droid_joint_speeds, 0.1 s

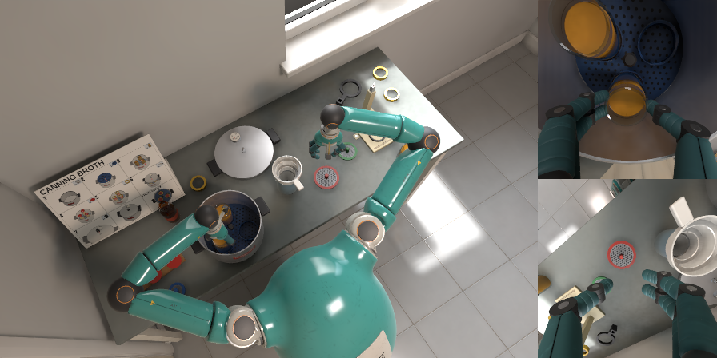R joints 136 104 -76 121 119 -105 -1, 383 -324 214, 0 0 -100, 62 78 0, 39, tips 0 -29 146, 12 28 146, -12 28 147. L joints 138 72 -91 129 -70 80 -74, 390 134 105, 0 0 -100, -91 -41 0, 49, tips 0 33 145, 12 -33 146, -12 -34 146. Torso joints 350. Base. Camera -39 151 1424, 35 -20 -92, -59 -81 -5

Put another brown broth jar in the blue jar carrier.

[0.00, 0.06, 0.01, 0.02, 0.01, -0.02, -0.04, 0.65, 0.000, -0.032, 0.002, 0.000, 0.039, 0.000, 0.000, 0.039, 0.001, -0.02, 0.01, -0.01, 0.00, -0.03, -0.01, -0.01, 0.73, 0.000, 0.045, 0.026, 0.000, -0.039, 0.018, 0.000, -0.039, 0.018, 0.000, 0.000, 0.000, 0.00]
